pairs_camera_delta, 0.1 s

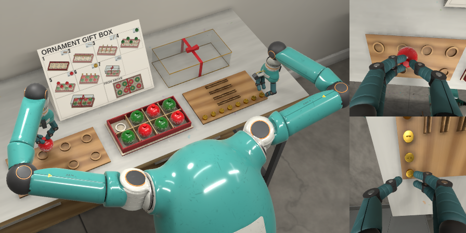R 377 -110 2011, -6 60 80, -46 -72 51, 23, tips 0 -21 145, 12 20 146, -12 19 146. L -470 75 1728, -9 63 77, 88 -31 36, 5, tips 0 11 145, 12 -10 146, -12 -11 146. Base. Camera 1543, 5 -62 -79

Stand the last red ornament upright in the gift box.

R: position x=+0 y=+0 z=+0 grip=-1 thumb thumb_x=+0 thumb_y=+0 thumb_z=+0 index index_x=+0 index_y=+0 index_z=+0 middle middle_x=+0 middle_y=+1 middle_z=+0 | L: position x=+50 y=-19 z=+15 rotation rx=+0.0 ry=+0.2 rz=-0.2 grip=-5 thumb thumb_x=+0 thumb_y=-7 thumb_z=-3 index index_x=+0 index_y=+5 index_z=-2 middle middle_x=+0 middle_y=+5 middle_z=-2 | base forward=+0 left=+0 turn_left=+0.0
